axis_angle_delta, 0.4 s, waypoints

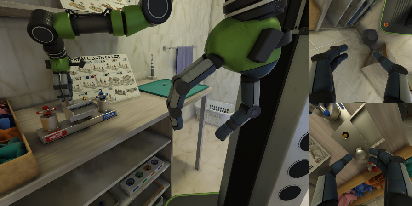R 596 -144 143, -2 6 -100, -20 98 6, 39, tips 0 -28 145, 12 28 146, -12 28 147. L 209 221 202, 38 0 -93, -93 0 -38, 60, tips 0 39 145, 12 -38 146, -12 -38 146. Base. Camera 286 413 314, -4 -93 -36, -100 5 -2

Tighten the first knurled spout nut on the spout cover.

right position: 0.1 0.0 -0.3; rotation: -0.01 -0.01 1.00 60.3; gripper: 3.9; thumb: 0.0 0.0 -0.1; index: 0.0 0.0 0.0; middle: 0.0 0.0 0.0
left position: 0.1 0.0 0.0; rotation: 0.97 0.25 -0.01 0.1; gripper: 6.0; thumb: 0.0 0.0 0.0; index: 0.0 -0.1 0.0; middle: 0.0 -0.1 0.0
base: 0.0 0.0 0.0
